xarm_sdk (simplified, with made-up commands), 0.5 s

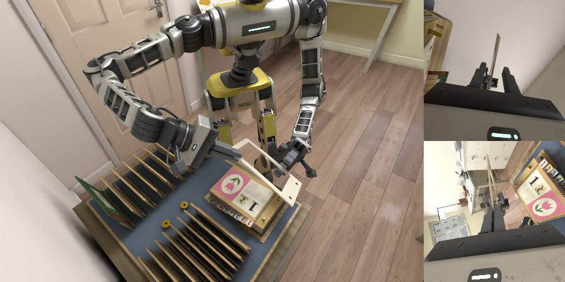R 481 -220 242, 24 82 -52, 4 -54 -84, 3. L 498 -89 159, 59 -67 45, -4 53 84, 36. Base. Camera 804 -340 642, -69 14 -71, 28 96 -7
right.set_servo_cartesian([481.1, -219.7, 242.2, -121.6, -9.3, -10.3])
right.set_gripper_position(19)
left.set_servo_cartesian([497.6, -89.2, 159.0, 62.0, 17.0, 32.6])
left.set_gripper_position(281)
base.move(0.0, 0.0, 0.0)

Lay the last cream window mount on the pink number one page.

right.set_servo_cartesian([481.0, -219.6, 242.3, -121.6, -9.3, -10.3])
right.set_gripper_position(0)
left.set_servo_cartesian([500.9, -91.9, 161.8, 61.6, 16.9, 32.6])
left.set_gripper_position(3)
